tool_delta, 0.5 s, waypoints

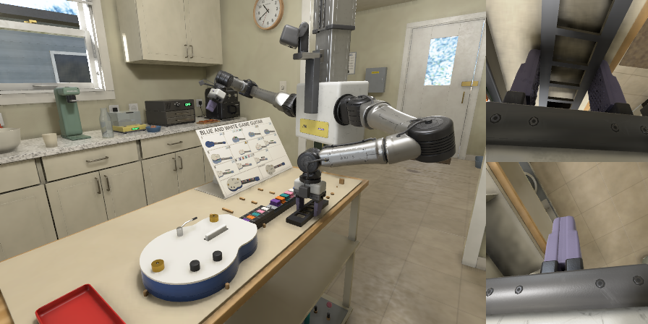R -176 103 1432, -47 85 -23, -50 -4 86, 0. L 215 410 840, 0 100 0, 76 0 -65, 54. Base. Camera 436, -1 27 96, 100 3 0

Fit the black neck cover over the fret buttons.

R500500500 L500462450500500500490
